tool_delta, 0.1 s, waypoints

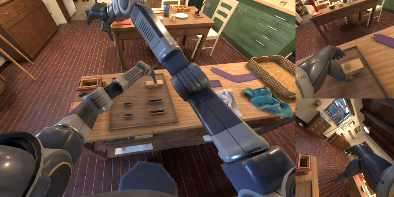R -214 218 551, -33 84 44, -81 -49 31, 96, tips 15 -12 123, 21 106 124, 4 106 125, -13 107 122, -28 104 102. L 52 581 631, 40 91 5, 14 -1 -99, 76, tips 15 2 124, 21 -89 126, 4 -90 125, -12 -89 121, -28 -94 108. Base. Camera 672, 0 80 60, 100 0 0

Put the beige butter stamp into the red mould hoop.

R500500500t500500500i500500500r500500500 L498500506501498500485t500489500i500504500m500505500r500505500l501509502 B500500500
